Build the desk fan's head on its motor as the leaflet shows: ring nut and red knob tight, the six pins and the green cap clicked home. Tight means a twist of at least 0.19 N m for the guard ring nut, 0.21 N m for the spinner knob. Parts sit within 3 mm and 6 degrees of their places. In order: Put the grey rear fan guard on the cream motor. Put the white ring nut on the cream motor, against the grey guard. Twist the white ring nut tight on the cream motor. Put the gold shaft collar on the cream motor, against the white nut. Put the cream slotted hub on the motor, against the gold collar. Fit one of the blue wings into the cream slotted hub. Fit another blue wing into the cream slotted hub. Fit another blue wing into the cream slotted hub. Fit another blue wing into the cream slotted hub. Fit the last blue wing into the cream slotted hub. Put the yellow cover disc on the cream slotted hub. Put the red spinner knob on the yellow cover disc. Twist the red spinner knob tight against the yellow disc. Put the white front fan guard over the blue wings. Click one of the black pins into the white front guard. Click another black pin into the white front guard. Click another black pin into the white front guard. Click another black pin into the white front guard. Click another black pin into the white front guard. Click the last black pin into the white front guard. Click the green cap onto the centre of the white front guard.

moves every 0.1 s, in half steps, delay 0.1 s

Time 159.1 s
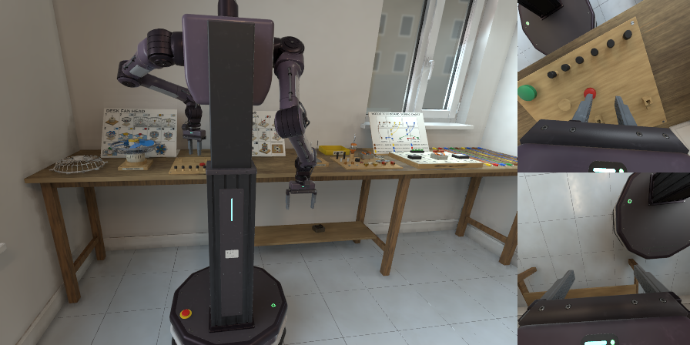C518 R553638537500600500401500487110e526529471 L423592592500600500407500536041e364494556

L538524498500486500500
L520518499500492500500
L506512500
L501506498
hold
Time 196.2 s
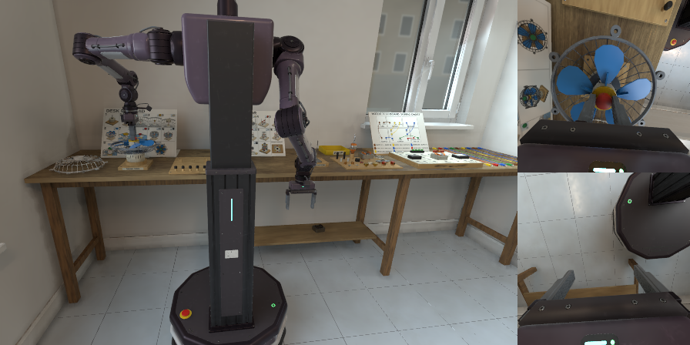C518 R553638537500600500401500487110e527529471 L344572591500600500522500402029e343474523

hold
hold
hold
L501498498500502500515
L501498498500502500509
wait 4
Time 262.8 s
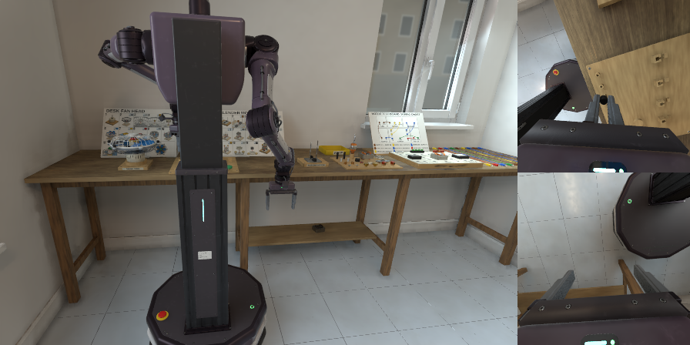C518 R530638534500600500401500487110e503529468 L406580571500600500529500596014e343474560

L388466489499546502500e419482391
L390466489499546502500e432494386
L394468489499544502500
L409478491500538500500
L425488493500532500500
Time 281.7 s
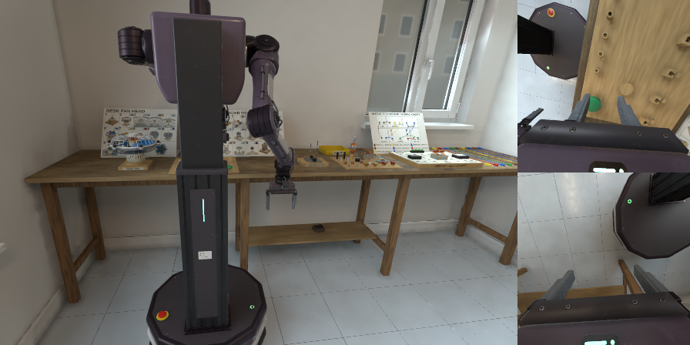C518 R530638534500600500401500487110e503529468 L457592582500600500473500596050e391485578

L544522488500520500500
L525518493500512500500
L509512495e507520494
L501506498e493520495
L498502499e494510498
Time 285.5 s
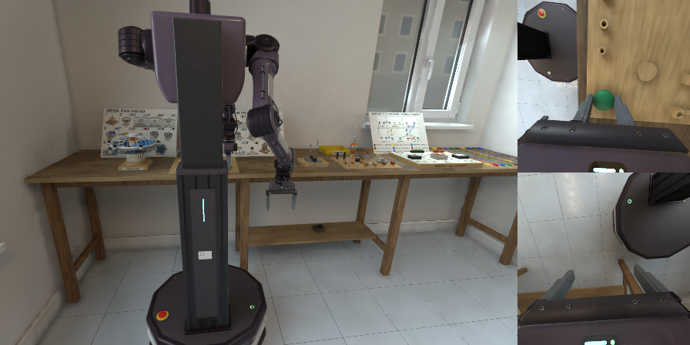C518 R530638534500600500401500487110e503529469 L465602580500600500487500599038e402496574

L499462497
L496452498
L489452500
L476460501
L448466505
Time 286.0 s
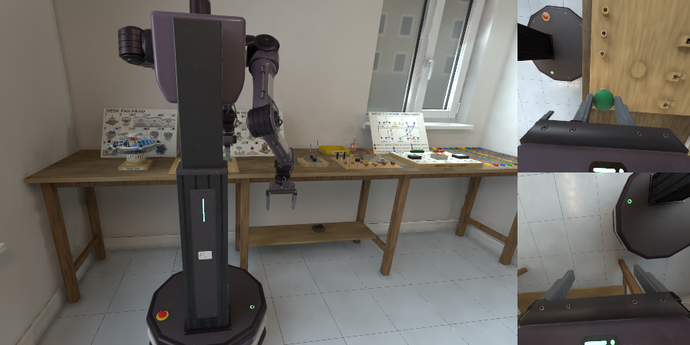C518 R530638534500600500401500487110e503529468 L463591580500600500487500599038e397490577

L417468507
L393466508e399462499
L382464508e392458490
L378462508500500500500e388458478
L378462506e391462466
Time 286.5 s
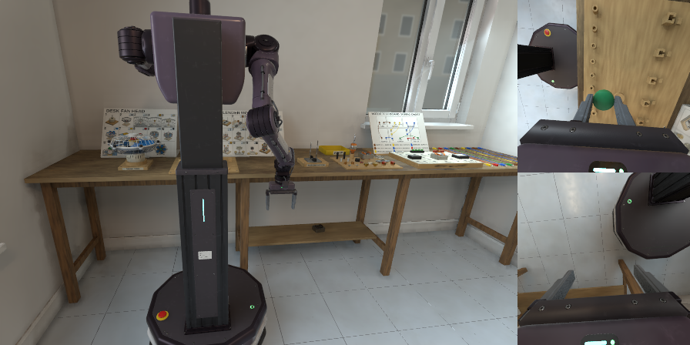C518 R530638534500600500401500487110e503529468 L435582583500600500487500599038e369480575

L378464506e391460455
L378464508e396460447
L378462508e405466437
L380462509e412464429
L380462509
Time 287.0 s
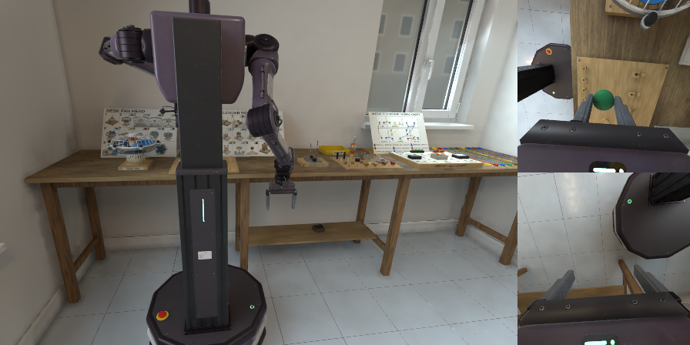C518 R530638534500600500401500487110e503529469 L405573585500600500487500599038e346472563

L380462509
L378464508
L378466508
L377470510
L379474511
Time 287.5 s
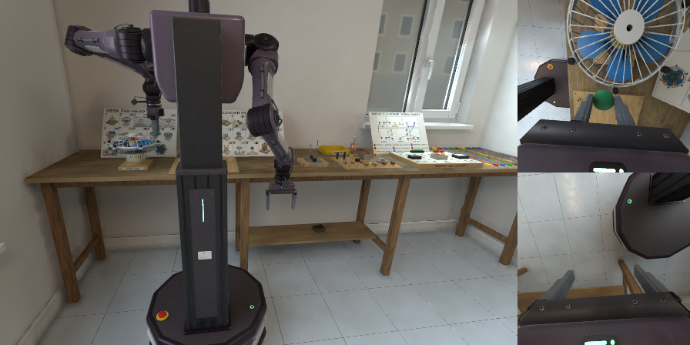C518 R530638534500600500401500487110e504528469 L368562589501600500487500599038e325466536

L389480508
L406488507e488496465
L431496504
L454502503
L478506502
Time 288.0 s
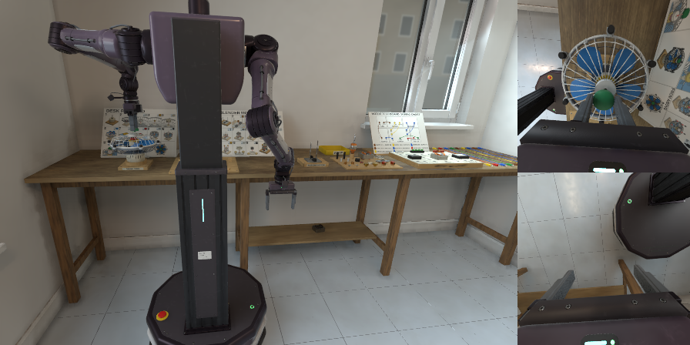C518 R530638534500600500401500487110e503529468 L346560591501600500487500599038e321465527

L494508500
hold
hold
hold
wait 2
L505498498
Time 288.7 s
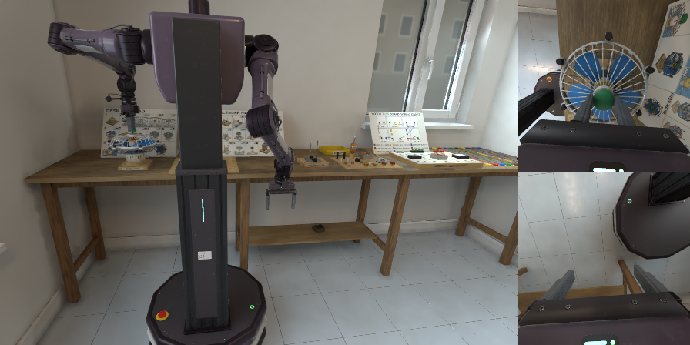C518 R530638534500600500401500487110e503529468 L344561591500600500487500599038e321466526

L507498499
hold
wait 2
L501500498
L501504498
L501506498
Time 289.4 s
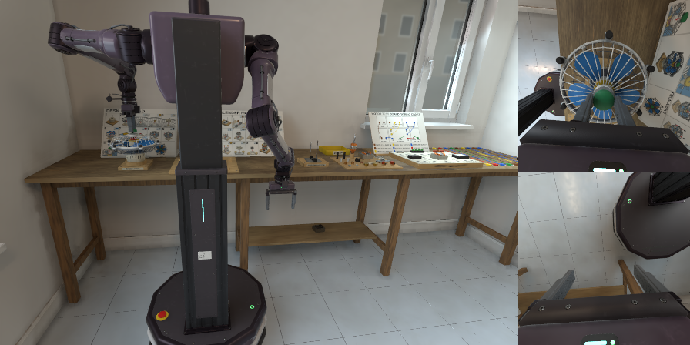C518 R530638534500600500401500487110e503529468 L344562591500600500487500599038e321466526

L503504499
L503502499
L503504499
L503506499
L502506496
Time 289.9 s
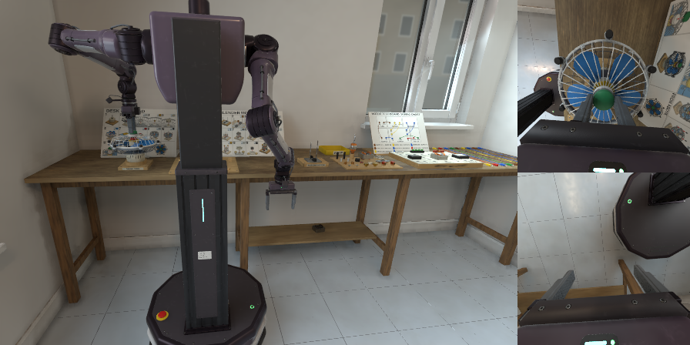C518 R530638534500600500401500487110e503529468 L344564591500600500487500599038e321467527

L502506496
L502510496
hold
L502510496
L503510499
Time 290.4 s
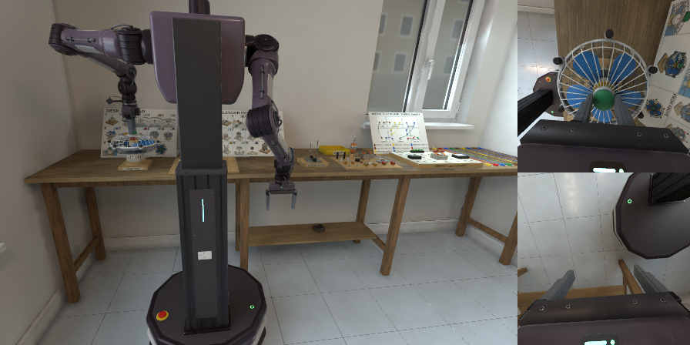C518 R530638534500600500401500487110e503529469 L344564591500600500487500599038e321467527

hold
L503508499
L501504498
L501500498
L503498499
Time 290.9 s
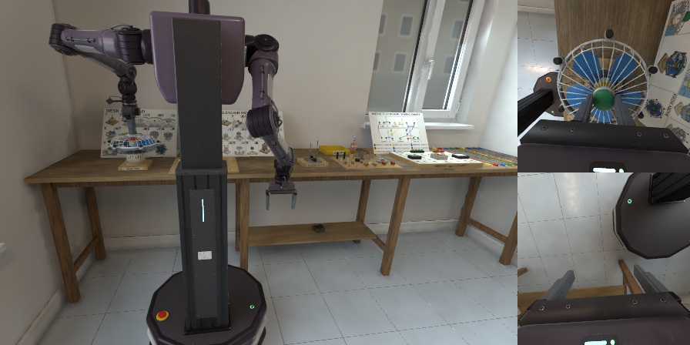C518 R530638534500600500401500487110e503529469 L344564591500600500487500599038e321467527

hold
hold
L502498496500500500514
L502498496500500500512
hold
hold
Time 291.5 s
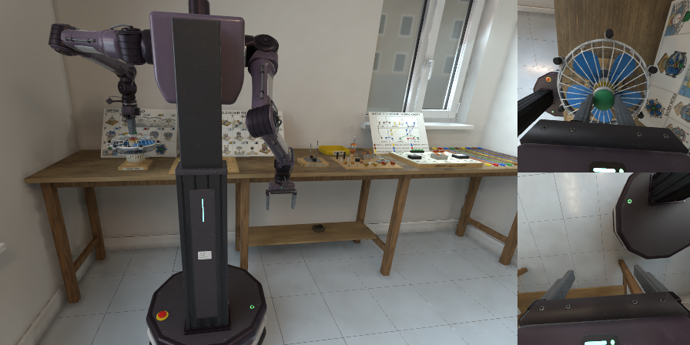C518 R530638534500600500401500487110e503529468 L344564591500600500487500599038e321467527

hold
hold
L503496499500500500540
L503484499500500500540
L503470497500500500540
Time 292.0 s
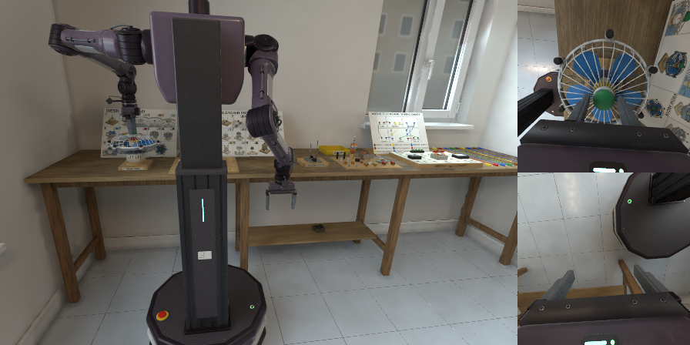C518 R530638534500600500401500487110e503529468 L344564591500600500487500599050e321467527

L512452487502500501540
L523440475502500501540
L544446451500500500527
L560456432
L565466427e496494468
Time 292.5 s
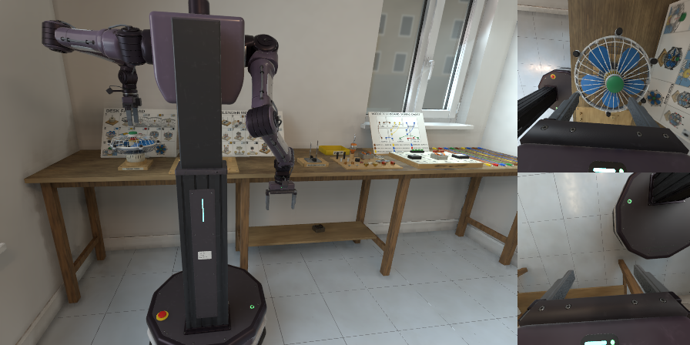C518 R530638534500600500401500487110e503529468 L351551583500600501487499599094e320466520

L559472436
L542480455
L524490473
L510496487e501494498
hold
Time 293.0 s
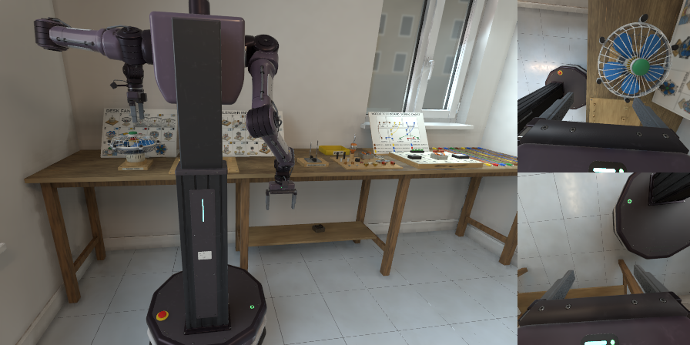C518 R530638534500600500401500487110e503529468 L362546571500600501487499599110e318465514

L503498499
hold
hold
hold
hold
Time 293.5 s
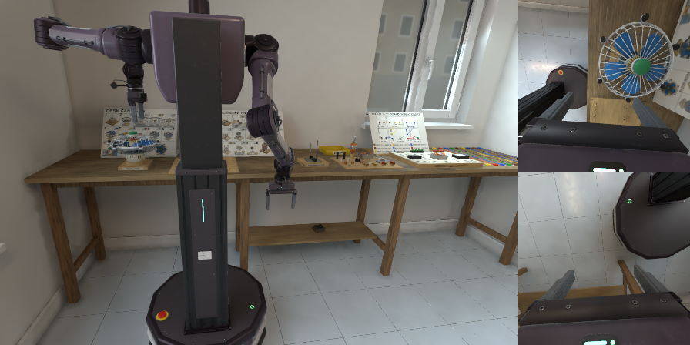C518 R530638534500600500401500487110e503529469 L362545570500600500487500599110e318464514

hold
hold
hold
hold
hold
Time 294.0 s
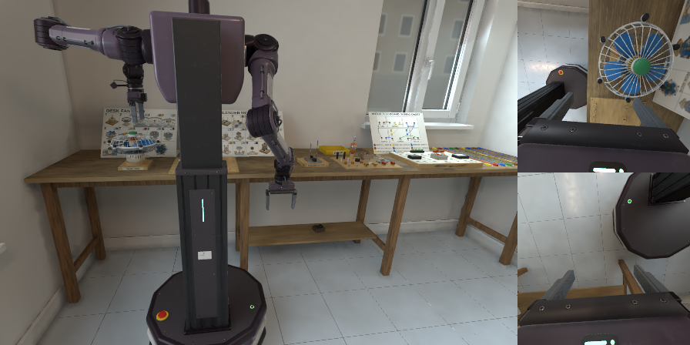C518 R530638534500600500401500487110e503529469 L362546571500600500487500599110e318465514

done
